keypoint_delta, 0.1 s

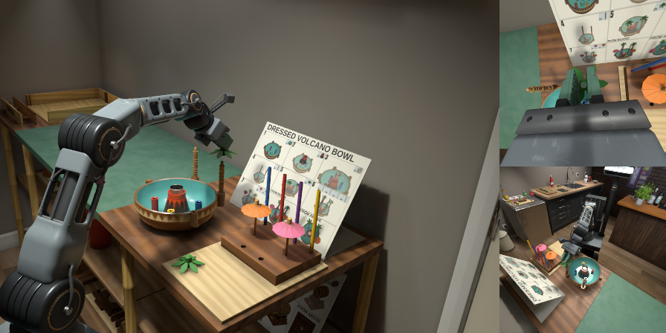R -51 413 1213, 54 67 50, 68 0 -73, 17. Base. Camera 668, 2 37 93, 100 -6 0

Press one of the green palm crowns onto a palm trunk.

R500510501511500489489501513 B500500500
